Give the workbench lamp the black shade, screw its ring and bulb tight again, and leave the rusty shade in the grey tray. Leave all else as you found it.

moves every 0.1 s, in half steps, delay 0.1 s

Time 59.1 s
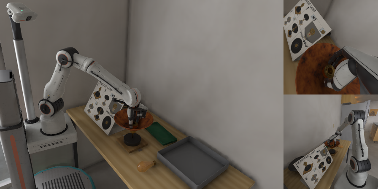C525 R496687537498600499548502588062t520525677i534609678m508608678r486560581l469558574e395578528

R496496500500580498500t501498500m501503500r500498506l502497506
R498496500498574498500l501499507
R498496502498560498500m500499500r500498504l501499506
R498496504498546496500m500499500r500498504
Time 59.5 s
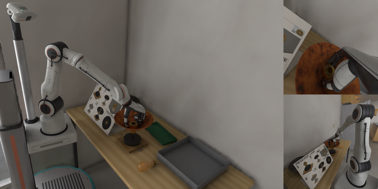C525 R496686537498600500586502550067t521522676i534610678m509611678r486557588l470555582e381574532

R498498502498540498500r500499504
R498498502498538500500r500500503l500500501
R498498500500538500500r500501502
R498498502500538498500r500501502
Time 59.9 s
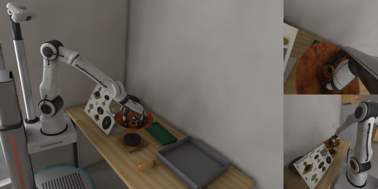C525 R496686537497600500596502526066t521522676i534610678m509610678r486556592l470555584e377574534

R498498502498534498500
R500498502498532500500
R500500500498532500500
R498500500498532500500
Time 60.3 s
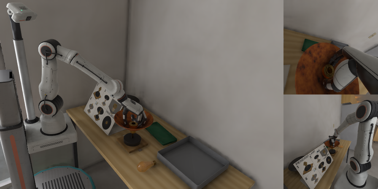C525 R496686537498600501600502497066t521522676i534610678m509610678r486557594l469555584e373573535

R498498502498532500500
R500498500498534500500
R500500500498538500500
R500500500500542502500
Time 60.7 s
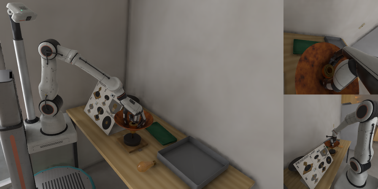C525 R496686537498600501596502471066t521522676i534610678m509610678r486557594l469555584e372573536

R500498498500544502500
R500500498498546500500
R500500500498554500500
R500500500498576502500
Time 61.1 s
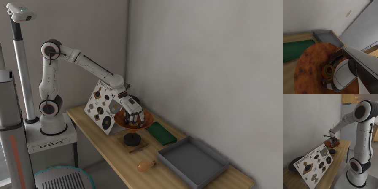C525 R496686537499600503579503439066t521522676i534610678m509610678r486557594l469555584e377574537

R500500498498594502500
R500500500498602502500
R498500500500606504500
R498502500500608504500
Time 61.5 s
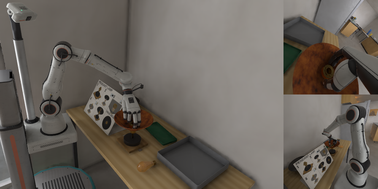C525 R496685537501600504515504401066t521522676i534610678m509610678r486557594l469555584e394578543

R498502500500606504500
R496502500500606504500
R496502502502606502500
R498502502502606502500
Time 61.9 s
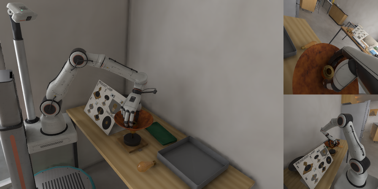C525 R496686537504600503448504415066t521522676i534610678m509610678r486557594l469555584e409585545

R498502500502606502500
R496502500504608502500
R496500500504600500500
R498500502502576500500
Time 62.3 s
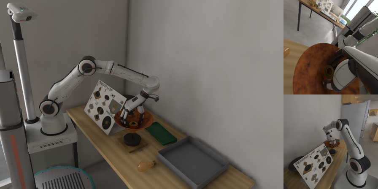C525 R496686537505600500403505478066t521522676i534610678m509610678r486557594l469555584e423595542

R496500502502550500500
R496498502504526500500
hold
R498498500
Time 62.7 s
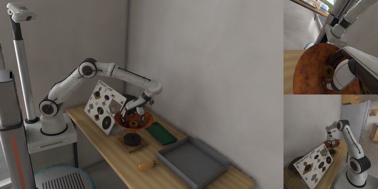C525 R496686537505600499401505510066t521522676i534610678m509610678r486557594l469555584e425597537

hold
Rt500504500i500496500m500496500
Rt500505500i500495500m500495500
Rt500505500i500495500m500495500
Rt500504500i500495500m500495500
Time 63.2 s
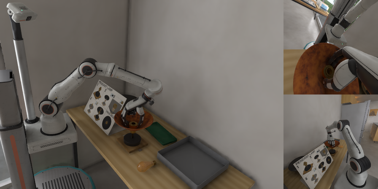C525 R496686537505600500401505510059t521526677i534606678m509606678r486557594l469555584e425597537

Rt500499500i500495500m500495500
Ri500495500m500495500
Ri500495500m500495500
Ri500495500m500495500
